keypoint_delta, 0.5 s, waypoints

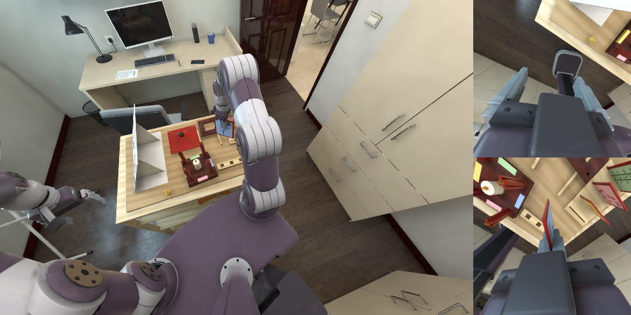R -66 636 567, -3 100 1, 31 0 95, 7. L -505 547 108, 0 100 0, 79 0 61, 94. Base. Head -38 60. Camera 912, 0 87 50, 100 0 0

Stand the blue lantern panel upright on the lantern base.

R411421399491500521505500494 L500500499499500501499500501 B500500500 E501500
